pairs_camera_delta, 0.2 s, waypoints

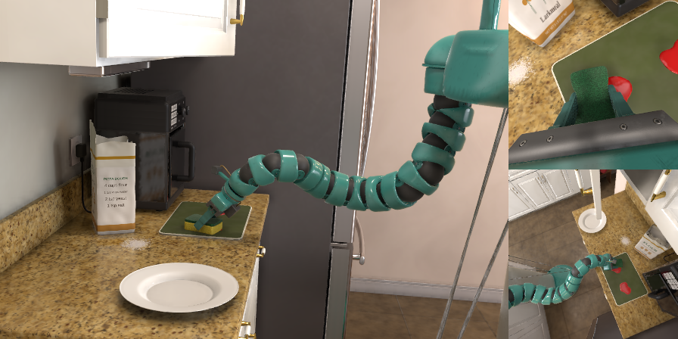R -144 151 1662, -64 65 41, 39 -18 90, 52. Camera 545, 5 -97 -22

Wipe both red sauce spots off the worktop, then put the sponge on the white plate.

position x=+7 y=+0 z=+17 rotation rx=-0.1 ry=+0.0 rz=-0.1 grip=-1
